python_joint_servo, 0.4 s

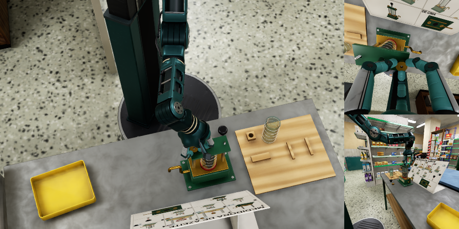R joints 68 37 58 40 -93 96, 331 -440 225, 0 0 -100, -94 -33 0, 22, tips 0 -20 151, 17 10 151, -16 9 151. Torso joints 842. Base. Camera 599 -1050 1668, -23 42 -88, 90 42 -4
arm.servo_j([1.191, 0.651, 1.015, 0.696, -1.615, 1.668])
arm.gripper.move(0.022)
arm.move_thumb(0.000, -0.020, 0.151)
arm.move_index(0.017, 0.010, 0.151)
arm.move_middle(-0.016, 0.009, 0.151)
torso.move(0.842)
base.move(0.000, 0.000, 0.000)

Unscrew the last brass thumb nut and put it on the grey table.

arm.servo_j([1.177, 0.548, 1.200, 0.619, -1.425, 2.046])
arm.move_thumb(0.000, -0.020, 0.150)
arm.move_index(0.016, 0.010, 0.151)
arm.move_middle(-0.016, 0.009, 0.150)
